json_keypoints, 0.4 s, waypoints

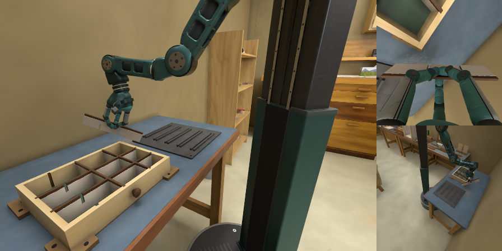R 502 -246 941, 37 -23 -90, 73 -52 44, 1, tips 0 -6 150, 6 3 151, -11 7 152. Base. Camera 357 485 1174, -22 -92 -33, -97 23 -1
{"arm": {"points": [457.4, -217.9, 1048.7, 494.5, -240.2, 936.3, 509.6, -251.0, 945.3], "thumb": [0.0, -6.2, 150.1], "index": [5.6, 3.2, 151.1], "middle": [-11.5, 6.6, 152.1]}, "base": [0.0, 0.0, 0.000]}

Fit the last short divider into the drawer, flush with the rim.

{"arm": {"points": [495.4, -169.6, 1050.2, 524.8, -187.4, 932.9, 566.9, -186.0, 952.5], "thumb": [0.0, 13.7, 136.7], "index": [-22.9, -13.5, 125.6], "middle": [20.8, -12.0, 126.4]}}
